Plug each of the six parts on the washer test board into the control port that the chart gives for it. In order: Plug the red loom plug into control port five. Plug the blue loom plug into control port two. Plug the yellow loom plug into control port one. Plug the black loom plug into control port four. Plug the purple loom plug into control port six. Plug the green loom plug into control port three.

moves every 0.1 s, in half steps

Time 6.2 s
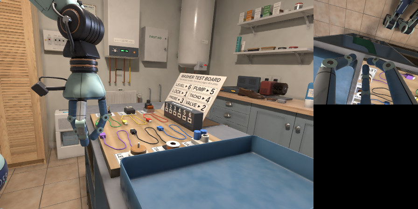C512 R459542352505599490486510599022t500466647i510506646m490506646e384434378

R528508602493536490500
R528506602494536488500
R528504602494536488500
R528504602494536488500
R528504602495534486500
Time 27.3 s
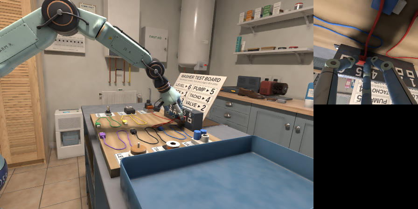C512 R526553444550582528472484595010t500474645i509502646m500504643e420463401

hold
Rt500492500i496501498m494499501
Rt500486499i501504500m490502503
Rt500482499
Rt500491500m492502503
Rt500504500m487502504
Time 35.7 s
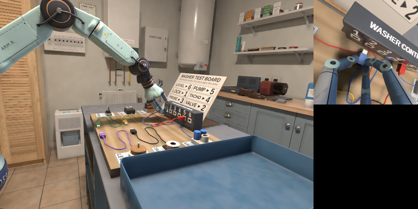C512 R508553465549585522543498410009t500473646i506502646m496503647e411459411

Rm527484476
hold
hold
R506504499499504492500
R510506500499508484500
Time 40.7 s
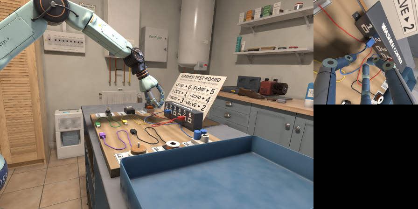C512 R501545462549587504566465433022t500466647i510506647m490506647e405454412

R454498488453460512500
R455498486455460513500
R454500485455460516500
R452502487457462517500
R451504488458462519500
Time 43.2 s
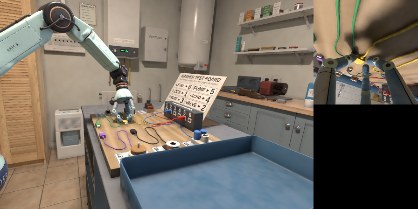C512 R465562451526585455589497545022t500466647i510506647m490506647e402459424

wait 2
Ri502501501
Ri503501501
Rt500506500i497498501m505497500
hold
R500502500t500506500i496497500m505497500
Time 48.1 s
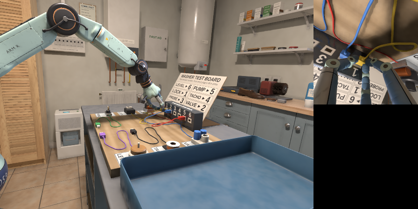C512 R505554481548583527454498589010t500473646i505503646m495503646e411463417

R509500504t500526487i470483473m529483472
Rt500529485i468481469m532481468
R505500504t500530484i467481466m533480466
hold
Ri467481467
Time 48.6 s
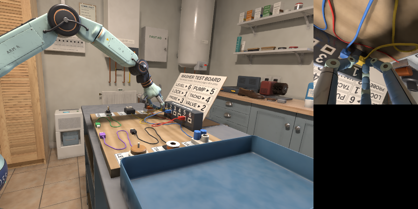C512 R506554482548583527454498589009t500474646i505503645m496503645e412464417

hold
R511502506
R516502509
R517502510
R517504510
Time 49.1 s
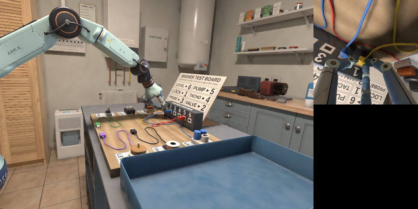C512 R507554483548584527455498589009t500474645i505503645m496503645e413465418

R512502507
hold
R509504504
R503502502
R502502501
R503502502
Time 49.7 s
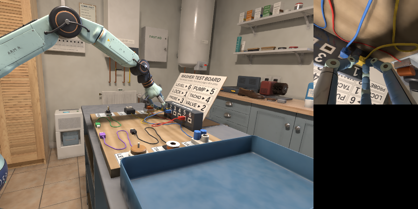C512 R507554482548583527455498589009t500474645i505503645m496503645e413465418

hold
hold
Rt500493502i495497496m505496495
Rt500489503i506503501m493504501
Rt500487503
Rt500493501
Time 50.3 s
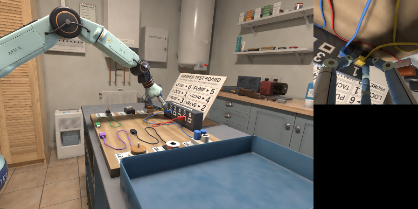C512 R507554483548583527454498589020t500466648i510506646m492505645e413465418

Rt500501500i503502501m495502502
Rt500505499m491503503
Rt500509497m488504503
Rt500506498m486504504
Rt500501500m485503504
Rt500498501m485502504
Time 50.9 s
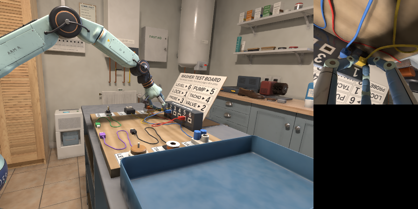C512 R507554482548583527454498589021t500471646i512507647m488508647e413465418

Rt500497501m485500504
Rm486499503
R502494501t500499500m487499503
R491478496m488498503
R476460485502504504500t500501500m490498502
R473458469511516516500m498500500
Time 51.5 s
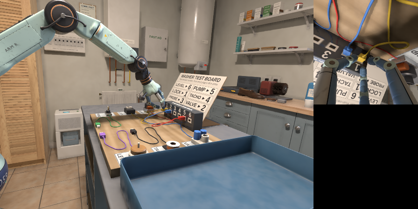C512 R503549480547584528456495590029t500470647i512507647m478505649e410461416

R475466456519528527500m507501498
R479480449525536537500m509502498
R481486443525538539500m507501498
R480490437524540541500m505500499
R478494433521542541500
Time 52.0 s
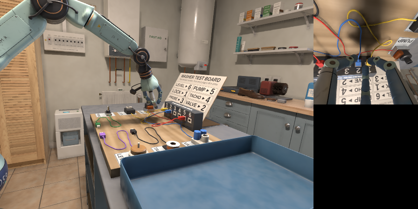C512 R497544465529590534496466594022t500470647i512507647m487507647e408453406

R478498433519542542500
R479500431519540542500
R479500431516540542500
R479500429513540542500
R478504430510540543500
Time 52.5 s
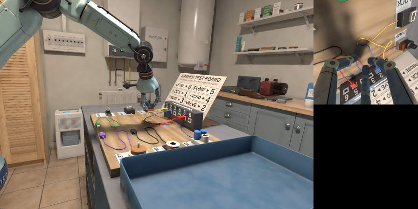C512 R490544447509591541545460580022t500470647i512507647m489507647e408451398

R479506429509540544500
R477508427506540545500
R477510427503540545500
R476514432503536542500
R478518436501532538500
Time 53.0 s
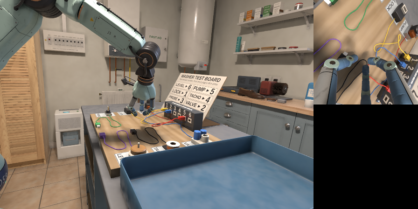C512 R483546427488588547583483554022t500470647i512507647m489507647e412452390

R481522445500524530500
R483526457500518523500
R487528468498512516500
R491524478498506509500
R497520488499504504500
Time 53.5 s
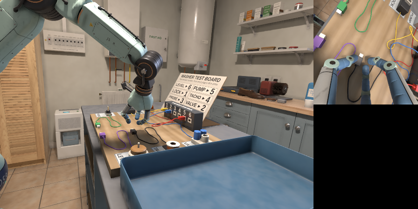C512 R479553418480585548591497542022t500470647i512507647m489507647e416454386

R499512494
R500506500
hold
hold
hold
R505516496
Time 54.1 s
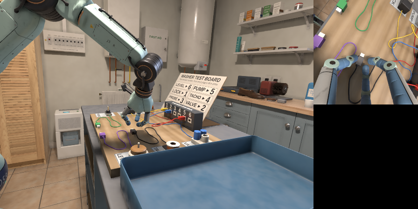C512 R479554418480585548591497542022t500470647i512507647m489507647e416455385

R509534494500502500500
R508536496
R503530500
R500520500
R500512500
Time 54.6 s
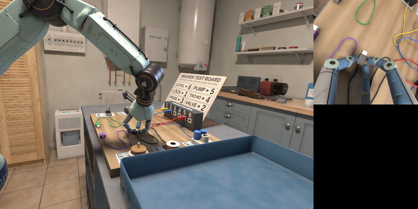C512 R481562417481585548591497541022t500470647i512507647m489507647e420459385

hold
Rm499501500
Rm497501500
Rm496502501
Rt500506500i496497500m503498501
R500502500m503498501
Rt500506500i495497500m504498500
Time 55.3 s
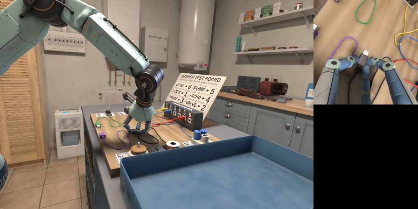C512 R481562417481585548591497541017t500473647i510505647m491506647e420459385

R500504500t500503499i498499499m501499499
Rt500514494i485491490m514490490
Rt500526487i472484477m527483478
R502500501t500533481i466480466m533479468
R502490501500504500500i468480467m530480470
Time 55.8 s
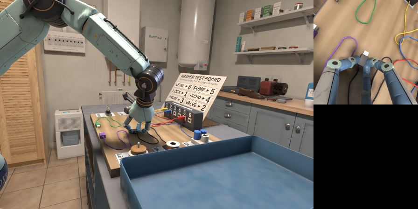C512 R481562417481585549591497541010t500476646i506505645m496505645e420459385

R503476502497508500500t500530484i469481471m527480474
R505466504494514501500t500523489i475484480m521483482
R508466506493520500500i476484480m520483482
R514468511490528500500
R518470516490536500500
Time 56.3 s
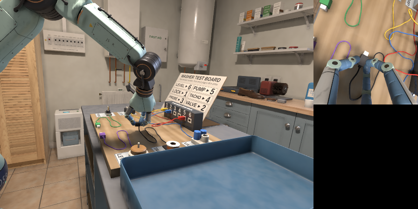C512 R484554419490588546597500523010t500476646i506505646m495505645e415454386

R524472521490544500500
R529474525488552499500
R534478528491556498500
R534484531494554498500t500526487i473483476m523481478
R537490531495556496500t500525488i474483478m522481480
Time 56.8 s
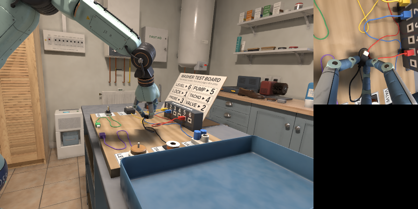C512 R493549426511592538597499474010t500476646i506505645m495505645e410450390

R536494532499556494500t500528486i472482474m525480477
R536496535502554494500t500530483i469480470m527478472
R538498536503556492500t500532482i468480468m529477470
R539502537506556492500
R538506539507554490500
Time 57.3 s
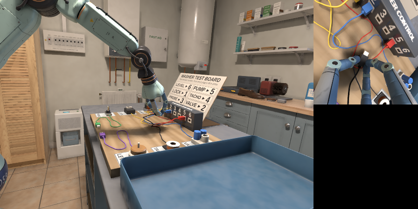C512 R504548435534590529571496430010t500476646i505505645m495505645e408450395

R538508539510550490500
R538512536511544488500
R534520531510534490500
R532524527508522493500
R531518521505514496500
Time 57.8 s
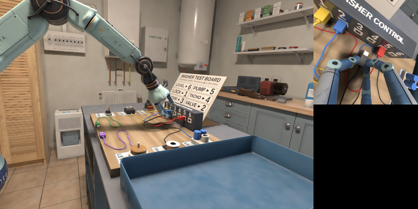C512 R514553444548585522545498411010t500476646i505505645m495505645e412455401

R528512516t500526486i473482475m523479478
R520504510t500523489i477484480m519481483
R511502506
R504500501m519481482
hold
hold
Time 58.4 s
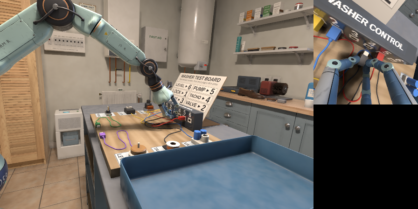C512 R518554446549584522543499410010t500475646i505505645m494505645e415459403

R500500500
R502500501
R506500505498498496500
R510500510496494492500
R511500508
R511500506
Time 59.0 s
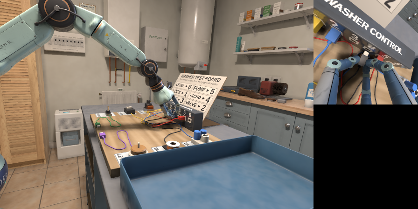C512 R520554447551583522546495411010t500475646i505505645m494505645e416460404

R509498504
R509498504
R506500505t501524488m519480482
R508502503
R509502504t501527486i474483476m522479478
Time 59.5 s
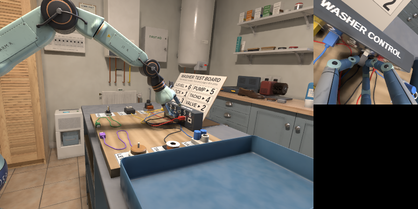C512 R522553448551583522546495411010t500475646i505504645m494504645e417462404

R511500506t501530484i472482473m526478475
Rt501533481i470481469m529477471
R510502503t501533481
Rt501533481
Rt501533481
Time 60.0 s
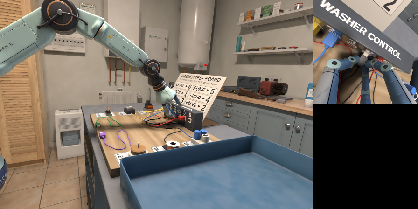C512 R522553449551583522546495411009t500475646i503504644m493503645e418462405

R509500502
R506500499497494500500
R502500497495490504500
R506500499
R509500502499498502500
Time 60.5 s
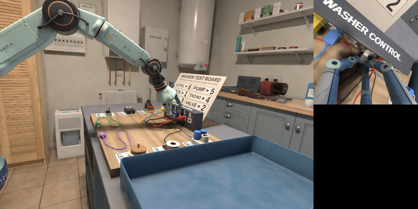C512 R522553448548585522550494414009t500475646i503504644m493503645e418463404

R510500503
R512502504
R510502503
R509502502
hold
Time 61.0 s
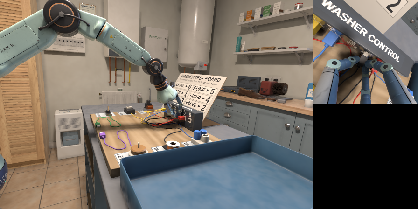C512 R523553449548585522551494414009t500475646i503504644m493503645e419464405

hold
R512502504
R518504506
R520504507t501533481m530479471
R521504509t500532482m534482467
hold
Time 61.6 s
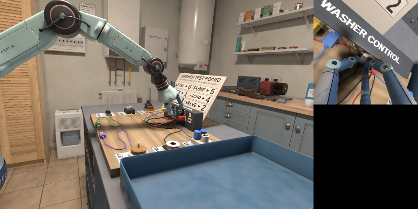C512 R524553449547585522551494414010t500475646i501504643m492503646e420465405

hold
R513504502i473481471
R509504502502502497500
R509504502m534481468
hold
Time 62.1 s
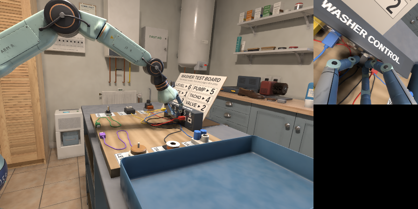C512 R524553449548585523551494414009t500475646i502505644m492504645e419464405

hold
R516504505
R522504507
R522504507
R519504505
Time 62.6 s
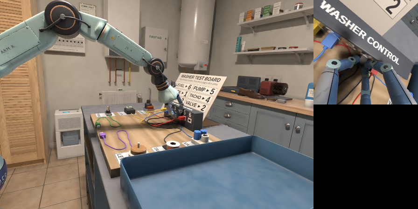C512 R524553449548585523551494414009t500475646i501504643m492503645e420465405

R513504502
R507502500
R506502499
hold
hold
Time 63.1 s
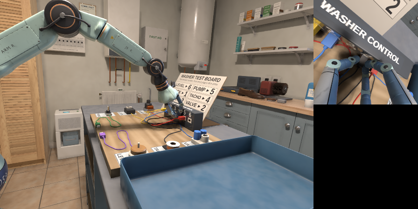C512 R524553449548585523551494414009t500475646i502505644m492504645e420464405

R516504502
R522504504
R524504505
hold
R513504502
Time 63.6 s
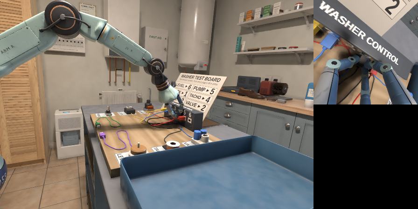C512 R525553449548585523551494414010t500475646i500504643m491503646e420466405

R506504499
hold
hold
Rt500514494i488491491m520490487
Rt500485499i513508505m498503501
Rt500483499i514508505
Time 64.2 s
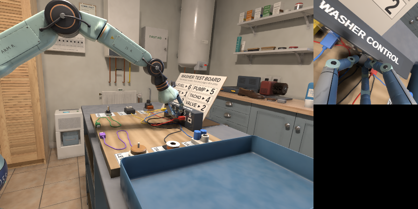C512 R524553449548584523551494414012t500472646i502504644m491503646e420465405

R507502500t500483499i513510505
Rt500496500i515512506
Rt500506501i517513507
Rt500509501i518513508
Rt500507501i519512508
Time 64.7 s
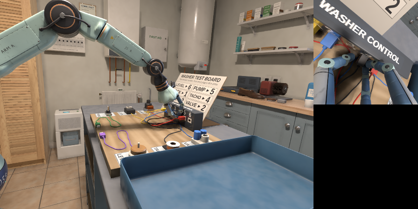C512 R524553449549584523551494414022t500463646i503507645m489506647e420464405

Ri520511507
Rt500502500i520509507
Ri520508506
Ri520506506
R508496499i519505505
R495480494499498502500i518505505
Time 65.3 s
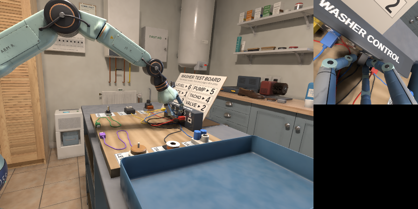C512 R524553449549584523551494414020t500467646i506507646m489506647e419464405

R478462486499494502500i517505504
R461460475495482506500i514505503
R449474464490466510500i499500499
R441484458490456510500t500499500i491496497
R437492454490452510500i490495497
